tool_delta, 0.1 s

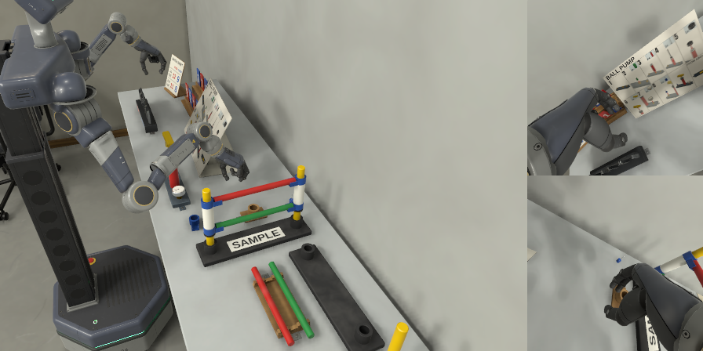R -92 888 1210, 0 100 0, 99 0 11, 34, tips 15 22 124, 24 71 125, 6 71 126, -10 40 66, -22 39 60. L -465 667 1682, -1 100 0, -93 -1 -37, 46, tips 15 -16 124, 23 -77 126, 7 -77 125, -10 -40 66, -21 -39 59. Base. Camera 1012, 1 59 81, 100 -2 0

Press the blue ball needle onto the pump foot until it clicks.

R501502501500500500501t500500500i500500500m500501499r500500500l500500500 L500497501500500500500t500501500i500499500m500500500r500500500l500500499 B541502501
